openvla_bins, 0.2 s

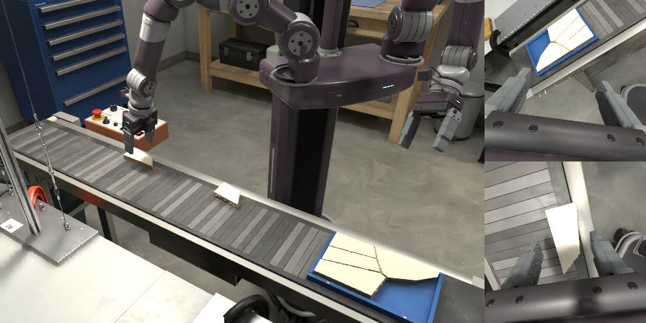R -318 -55 1229, -21 72 66, 59 -45 67, 69. L 416 -41 923, -42 90 -6, -36 -10 93, 94. Base. Camera 703, 1 -83 -55

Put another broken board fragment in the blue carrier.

128 139 134 130 126 128 187 128 128 128 128 128 128 255 128 128 128
